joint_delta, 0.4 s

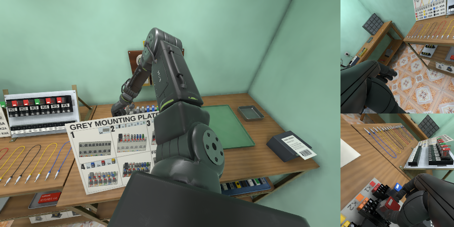R joints -47 121 -11 84 27 24 76, 473 -509 887, 1 -1 -100, 92 39 1, 8, tips 17 25 104, 15 53 105, 5 38 53, -9 36 47, -18 35 43. L joints 140 61 -123 115 87 -68 52, 507 257 1160, 0 0 -100, -100 0 0, 81, tips 13 10 103, 18 -89 104, 3 -90 105, -11 -90 102, -24 -88 86. Torso joints 732. Base. Head -75 43. Camera 75 -81 1408, 19 -71 -68, -97 -26 0

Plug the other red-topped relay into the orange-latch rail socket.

R495486513494489505474492t501521492i501481492m500500501r500500500l500500500 B500500500
